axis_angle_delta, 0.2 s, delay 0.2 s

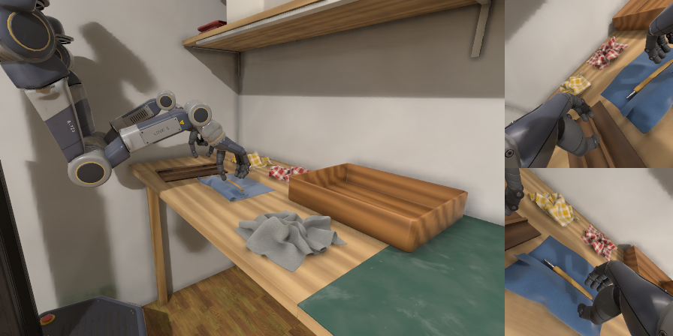R 551 -111 813, 2 1 -100, 99 17 2, 37, tips 15 21 124, 21 72 125, 4 74 125, -13 74 122, -27 73 109. L 523 110 842, 2 -1 -100, -100 4 -2, 31, tips 15 -24 124, 23 -70 125, 6 -70 125, -10 -40 66, -22 -39 59. Base. Camera 226 -893 1070, 44 86 -27, 89 -46 1

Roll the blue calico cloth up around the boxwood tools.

right position: 0.9 -4.7 0.0; rotation: -0.01 -0.43 0.90 2.9; gripper: 2.4; thumb: 0.1 0.5 -0.1; index: 0.0 -0.4 0.0; middle: 0.0 -0.4 -0.1; ring: 0.0 -0.3 0.0; little: 0.0 -0.1 0.0
left position: 0.6 -3.9 -1.6; rotation: 0.03 -0.38 0.92 3.2; gripper: 3.2; thumb: 0.0 0.1 0.0; index: 0.0 0.0 0.0; middle: 0.0 0.0 0.0; ring: 0.0 0.0 0.1; little: 0.0 0.0 0.1
